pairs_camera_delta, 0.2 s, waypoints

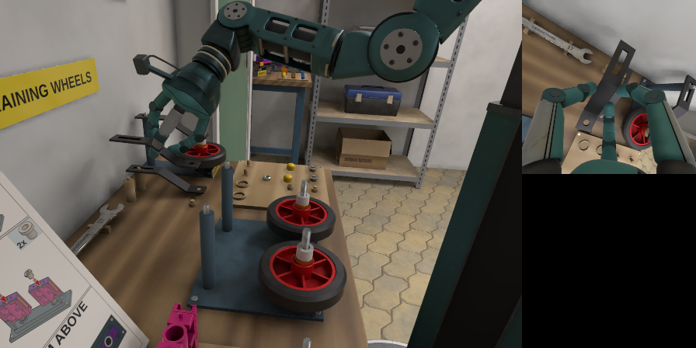R -176 -53 602, -57 71 41, 10 -43 90, 31, tips 0 -30 153, 18 11 152, -18 10 153. Base. Camera 329, 4 -90 -43

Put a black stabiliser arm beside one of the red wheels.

position x=+12 y=-36 z=-31 grip=-15 thumb thumb_x=+0 thumb_y=+9 thumb_z=-3 index index_x=-1 index_y=-1 index_z=-1 middle middle_x=+2 middle_y=-1 middle_z=-1 | base forward=+0 left=+0 turn_left=+0.0
